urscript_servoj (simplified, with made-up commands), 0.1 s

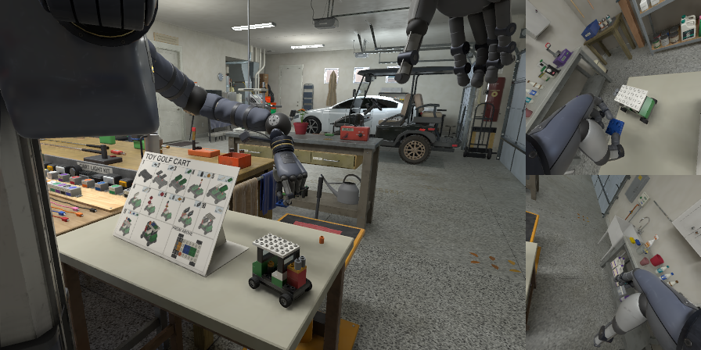R joints -2 116 12 130 86 -54 53, 442 -315 485, 0 0 -100, 100 0 0, 96, tips 15 -12 123, 21 106 124, 4 106 125, -13 107 122, -28 104 102. L joints 57 42 -82 97 93 -54 -54, 444 87 181, 0 1 -100, 14 99 1, 16, tips 17 -25 107, 17 -67 108, 6 -45 63, -10 -43 56, -22 -42 51. Torso joints 928. Base. Camera 83 -595 458, 39 89 -25, 92 -40 1
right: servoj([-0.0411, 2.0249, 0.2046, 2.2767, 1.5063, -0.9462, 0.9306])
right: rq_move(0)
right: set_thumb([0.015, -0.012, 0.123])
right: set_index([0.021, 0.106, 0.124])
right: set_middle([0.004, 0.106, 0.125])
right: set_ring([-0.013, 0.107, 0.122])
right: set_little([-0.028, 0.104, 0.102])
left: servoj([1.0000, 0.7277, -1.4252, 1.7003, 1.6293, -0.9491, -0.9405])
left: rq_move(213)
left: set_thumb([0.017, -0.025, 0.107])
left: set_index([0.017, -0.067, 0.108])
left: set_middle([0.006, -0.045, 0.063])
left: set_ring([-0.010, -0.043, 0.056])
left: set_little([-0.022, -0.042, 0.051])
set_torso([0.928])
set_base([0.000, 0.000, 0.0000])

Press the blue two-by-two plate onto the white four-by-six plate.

right: servoj([-0.0408, 2.0238, 0.2032, 2.2770, 1.5045, -0.9455, 0.9310])
left: servoj([0.9957, 0.6068, -1.4613, 1.7096, 1.5733, -0.9719, -0.9224])
left: rq_move(254)
left: set_thumb([0.018, -0.030, 0.105])
left: set_index([0.018, -0.062, 0.106])
left: set_middle([0.006, -0.045, 0.064])
left: set_ring([-0.010, -0.044, 0.056])
left: set_little([-0.021, -0.042, 0.052])
set_base([0.000, 0.000, -0.0003])
